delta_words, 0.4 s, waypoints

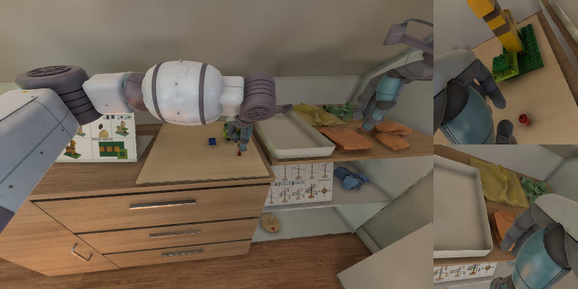R 406 178 360, 1 100 1, 46 -1 89, 45, tips 22 25 154, 30 91 155, 6 91 155. L 77 335 447, -1 100 -1, 31 -1 -95, 9, tips 24 -37 133, 26 -79 135, 8 -54 93. Base. Camera 1247, 0 59 80, 100 0 0

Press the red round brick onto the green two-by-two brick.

R right 1 up 1 near 1 tipaway 0 close 1t500500500i501500500m500500499 L right 3 down 5 away 3 tipaway 0 close 1t500500499i500500500m499500500 B500501500
